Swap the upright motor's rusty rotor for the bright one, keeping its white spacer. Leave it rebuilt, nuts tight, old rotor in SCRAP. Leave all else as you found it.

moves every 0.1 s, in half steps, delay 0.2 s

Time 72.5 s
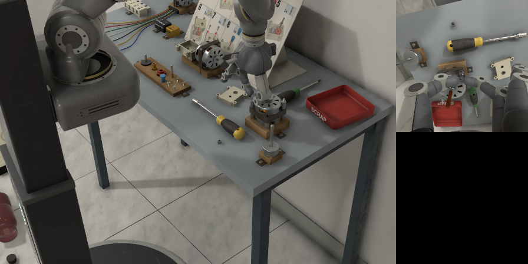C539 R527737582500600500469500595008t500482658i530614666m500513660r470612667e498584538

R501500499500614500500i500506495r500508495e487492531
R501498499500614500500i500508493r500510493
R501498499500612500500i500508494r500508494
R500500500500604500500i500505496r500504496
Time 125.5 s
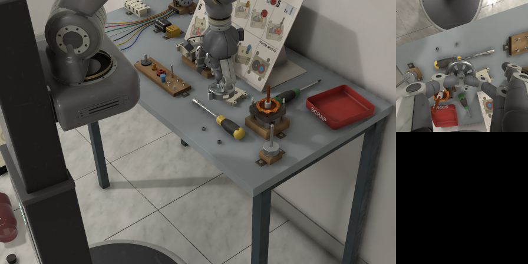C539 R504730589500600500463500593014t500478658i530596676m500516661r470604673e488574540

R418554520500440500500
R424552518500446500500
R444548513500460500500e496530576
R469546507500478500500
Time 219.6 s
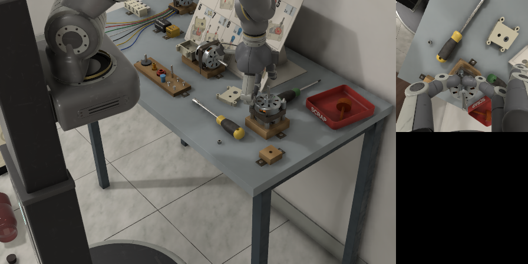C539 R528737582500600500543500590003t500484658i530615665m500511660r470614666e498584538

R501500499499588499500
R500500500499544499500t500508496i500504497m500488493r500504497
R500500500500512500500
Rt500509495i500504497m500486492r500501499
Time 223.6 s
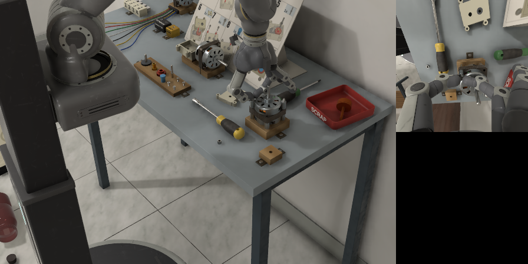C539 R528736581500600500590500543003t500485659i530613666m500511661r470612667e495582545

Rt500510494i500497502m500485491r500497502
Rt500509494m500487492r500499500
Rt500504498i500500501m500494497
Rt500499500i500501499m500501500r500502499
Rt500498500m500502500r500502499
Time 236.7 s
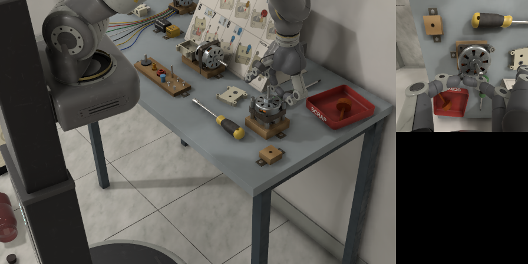C539 R548736579500600500445500583003t500484658i530621661m500511660r470620661e506593528

R503500500500610500500t500507497i500494504r500497502
R503500500500614500500i500495503m500491495r500498502
R503500500500614500500t500508496i500497502m500490495r500498502
R501500499500610500500i500498502m500489494r500497502
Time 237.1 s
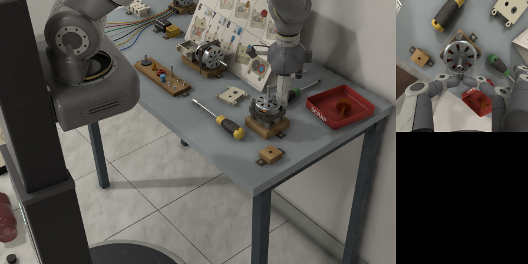C539 R549736579500600500533500594003t500485658i530614665m500511659r470613666e503589538

R501500499499588499500i500498502
R501500499499544499500t500509495i500498502m500487493r500498501
Ri500497502r500498501
Rt500510494m500486492r500498501
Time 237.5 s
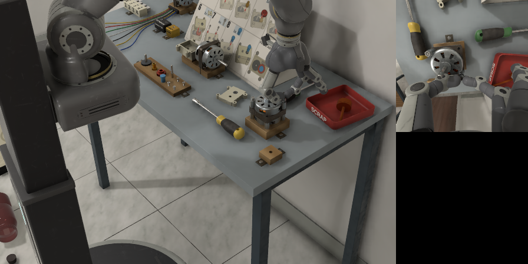C539 R549736578500600500591500542003t500485658i530611667m500511660r470610668e500587547

hold
Rt500506497m500492496
R501502499500494500500t500501500i500501499m500499500r500501499
R500502500500476500500t500498500m500501500
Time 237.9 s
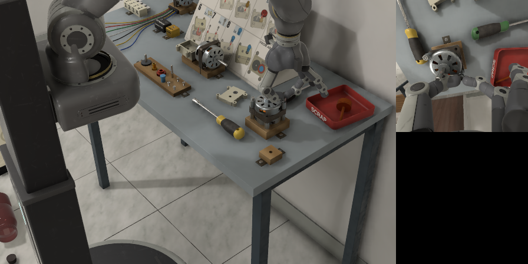C539 R549736578500600500592500538003t500485658i530608669m500511660r470608669e499587547

R500502500500446500500t500497500m500503500
R500502500500424500500r500501500
R499500501500414500500
R499500501500410500500i500501500r500501500
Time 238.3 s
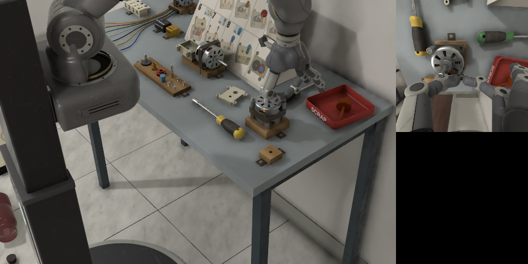C539 R549736579501600500578500562006t500483658i530609668m500512660r470609668e500587545

R499500501500408500500t500501500i500508495m500501500r500507495
R499500501499426501500i500511492r500511492
R500500500499464501500i500511491r500512491
R500500500500492500500i500508493r500509493
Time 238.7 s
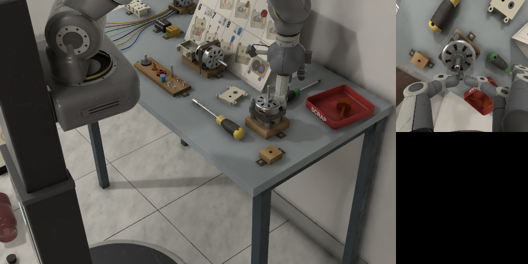C539 R549736579501600500522500598008t500482658i530613666m500514660r470613666e503589539

Ri500505496
Ri500503498
R500500500t500505500i500502498m500495500r500501499
R500500500500504500500
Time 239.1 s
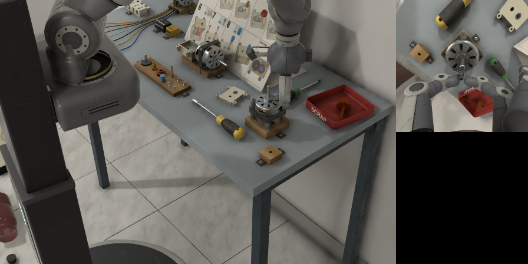C539 R549736579500600500513500599008t500483658i530623658m500514660r470624658e503589537

R500500500500508500500t500502500m500495500
R500500503500508500500t500502498i500502498m500497498
R500502503500520500500t500503498i500502498m500495497r500498502
R500502500500548500500i500502498r500497503
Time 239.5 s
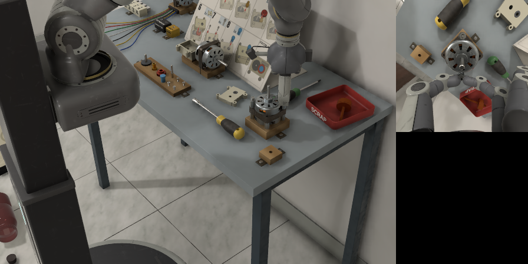C539 R549736578500600500516500599003t500485659i530620661m500512661r470624657e503589538

R500500500500572500500t500503498i500501499e496496517
R501500501500586500500r500497502
R501502499500590500500
R501502499500590500500t500504498r500499501
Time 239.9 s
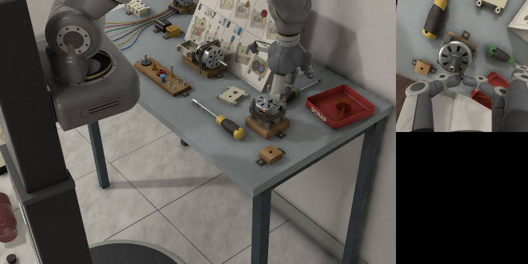C539 R549736579500600500555500584003t500485658i530618663m500511660r470622660e502588540

R501500499500572500500i500502498m500495497r500496503
R501500499501536499500m500494497r500495504
R500502500501510499500t500506497i500502499m500493496r500497503
Rm500492496r500496503
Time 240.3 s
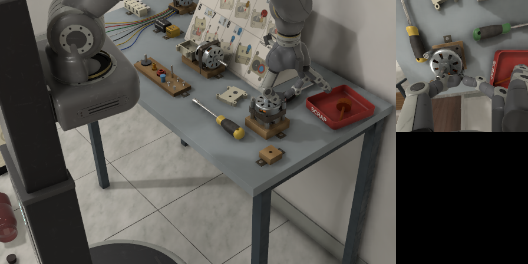C539 R549736578500600500592500539003t500485658i530616664m500511660r470619662e500587546

hold
R501500501499496501500t500504498i500499500m500495497r500498501
R500500500500492500500t500501500i500498502m500499500r500502499
R500502500500476500500t500498500i500497502m500501500r500503498
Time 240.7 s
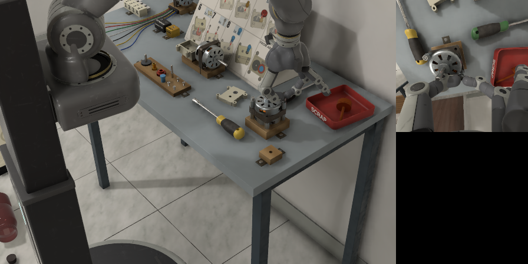C539 R549736578500600500593500538003t500485658i530618663m500511660r470614666e500587546

R500502500500446500500t500497500i500497503m500503500
R499502501500418500500i500499501
R499500501500400500500i500500501m500502500r500503497
R499500501500390500500i500501499
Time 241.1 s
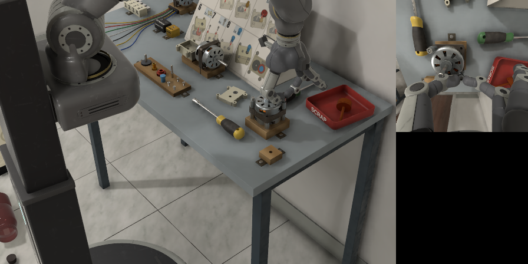C539 R549736579500600500577500563006t500483658i530615665m500512660r470615665e501587545

R500500500500386500500t500501500i500504497m500501500r500508493
R499500499500386500500i500506495r500509492
R499500499500388500500i500505496
R497500500500392500500i500505496
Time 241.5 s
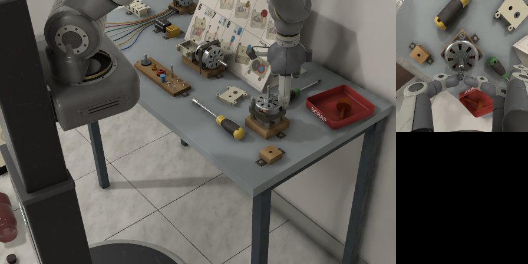C539 R549736579500600500504500600008t500482658i530615665m500514660r470615665e503590537

R497500500500394500500i500505496r500507494
R499500499500408500500i500505496r500507494
R500500500500450500500i500505496r500507494
R500500500500486500500
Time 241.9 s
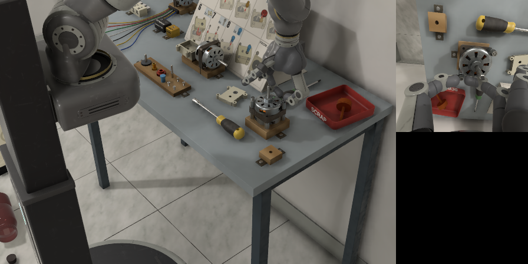C539 R548736579500600500430500571008t500483658i530620661m500514660r470618663e506592529

Rr500505496
R500500500i500502498r500503497
Rt500505499i500502498m500495500
R500500500500504500500
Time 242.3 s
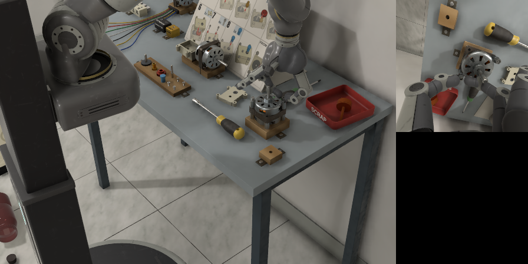C539 R548736578500600500421500561008t500483658i530623659m500514660r470624658e506593528

R500500500500508500500t500502500
R499500501500508500500t500500499m500499499e501502499
R499502501500518500500t500503498i500501499m500495497r500497503e500502500
R499502501500544500500i500499500r500495504
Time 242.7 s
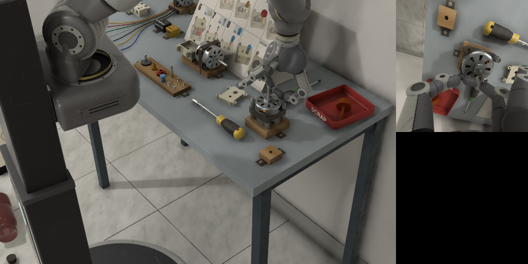C539 R548736578500600500423500564003t500485658i530622659m500512660r470625657e506593528

R501500501500570500500t500504498r500494505
R501500501500592500500i500499500m500495498r500496503
R501500501500604500500t500505497m500494497r500496503
R501500501500608500500i500503498m500493497r500496504
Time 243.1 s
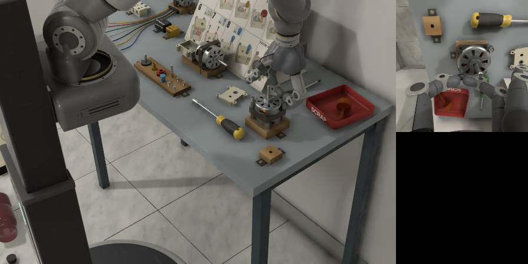C539 R548736579500600500454500589003t500485658i530617663m500511660r470620661e505592530

R501502501500610500500
R503502500500612500500t500506497i500503497m500492496r500496503
R501500499500614500500t500507496m500491495r500499500
R501500499500612500500e490492533
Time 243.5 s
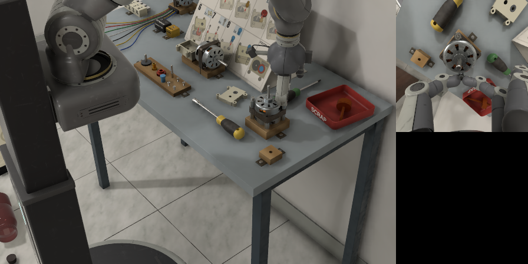C539 R549736579500600500535500594003t500485658i530617664m500511660r470617664e503589538

R501502499500602500500t500508496i500502498m500490495r500498501
R501502499500562500500m500489494r500496503
hold
R500502500500502500500t500509495i500504497m500487493r500496503
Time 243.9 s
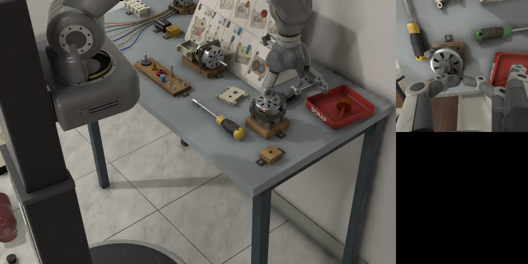C539 R549736578500600500589500546003t500485658i530612667m500511660r470615664e500587545

hold
Rt500510494m500486492r500497502
Rt500508496i500503498m500489494
R500502500499494499500t500503499i500501500m500496498r500500499
R500502500499484499500t500499500i500499501m500501500r500502499
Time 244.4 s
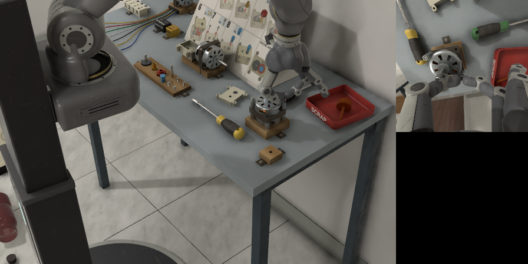C539 R549736578500600500593500537003t500485658i530612667m500511660r470610668e500587546

R500502500500456500500t500497500m500502500r500502499
R500502500500428500500m500503500
R500500500500404500500
R499500501499390501500
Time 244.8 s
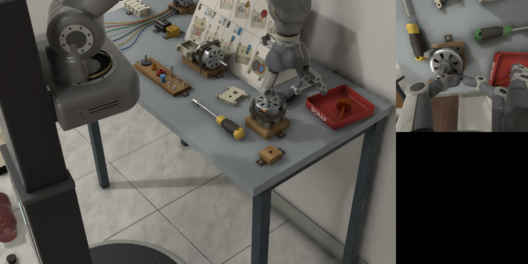C539 R549736579501600500586500551004t500484658i530612667m500511660r470611668e500587545

R499500501499386501500t500501500i500505496m500501500r500505496
R499500501500386500500t500501500i500509493r500509493
R499500499500388500500i500509493r500511491
R499500499500390500500i500508493r500509493e513516458
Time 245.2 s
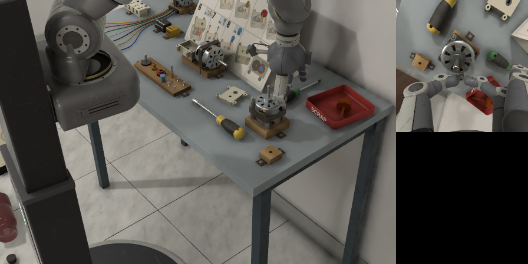C539 R549736579500600500524500597008t500482658i530612667m500514660r470611668e503589538

R500500500500392500500
R499500499500398500500i500503497r500503498
R497500500500432500500i500505496r500501499
R499500501500474500500r500501499
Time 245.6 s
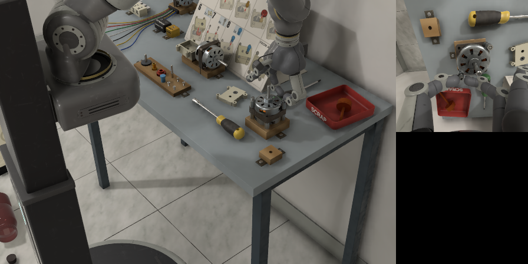C539 R549736579500600500443500582008t500483658i530620661m500514660r470623659e506592529

hold
hold
R499500499500506500500t500503500m500498500
R499500499500508500500t500505500m500495500
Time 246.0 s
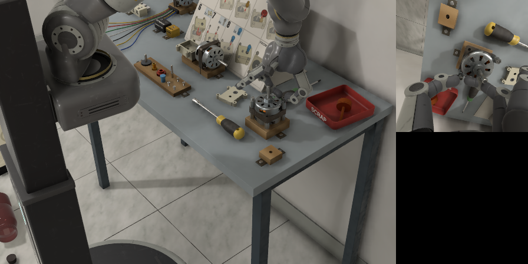C539 R548736579500600500420500560008t500483658i530624658m500514660r470624657e506593527

R500500500500508500500t500501500
R500500500500514500500m500495500
R499502501500538500500t500503498i500499500m500496498
R501502501500564500500i500498502m500496497r500497503
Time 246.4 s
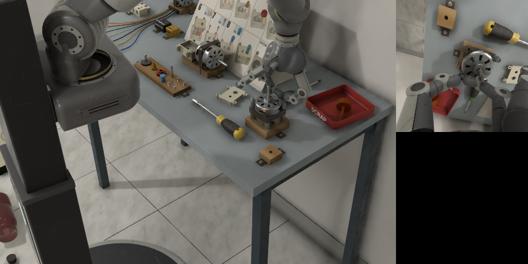C539 R548736578500600500423500564003t500485659i530625657m500511660r470624657e506593527

R501502501500588500500i500495504r500495504
R501502501500604500500i500495504
R501500501500610500500t500504498m500495497r500497502
R503500500500610500500i500496503r500497503e491492529
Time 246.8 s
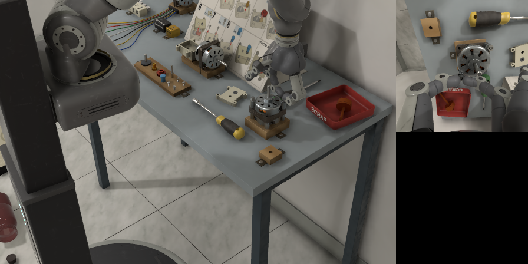C539 R548736579500600500459500591003t500485658i530623658m500511660r470622659e505591532

R503502500500610500500t500505498i500497503m500494497r500496503
R501502499500612500500
R501500499500612500500t500506497i500496503m500492496r500498501
R501500499500608500500i500499501r500498502
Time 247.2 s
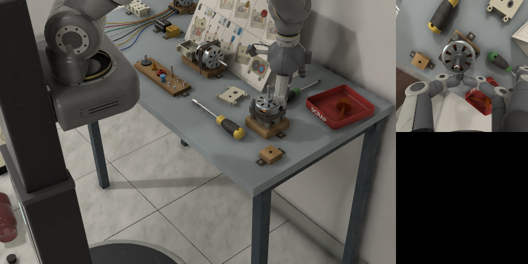C539 R549736579500600500541500591003t500485658i530617663m500511660r470618663e503589539

R501502499501572499500m500490495r500497502
R501502499501528499500t500507496i500499500m500489494
R501502499500504500500i500501499r500498501
Rt500508495i500501499m500488493r500498501
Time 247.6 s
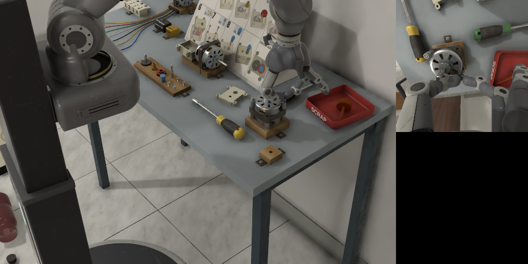C539 R549736578500600500592500540003t500485658i530616664m500511660r470615665e500587546

Rt500507496i500498501m500489494
R500502500500494500500t500503499i500497502m500495498r500499501
R500502500500488500500t500499500i500499501m500501500r500501499
R500502500500464500500t500498500m500502500
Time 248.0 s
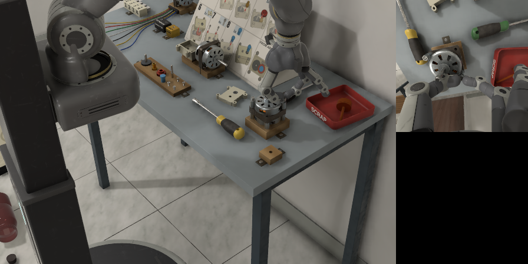C539 R549736578500600500593500537003t500485658i530616665m500511660r470611667e500587546

R500502500500434500500t500497500m500503500
R500500500500408500500
R499500501500392500500
R499500501500388500500t500501500i500503498m500501500r500504497
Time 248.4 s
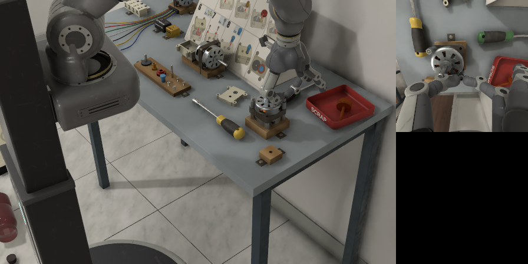C539 R549736578500600500579500561005t500484658i530615665m500512660r470612667e501588544

R499500501500390500500t500501500i500506495r500508495
R499500501500390500500i500507494r500508494
R497500500500390500500i500507494r500508494
R499500499500392500500e512516462
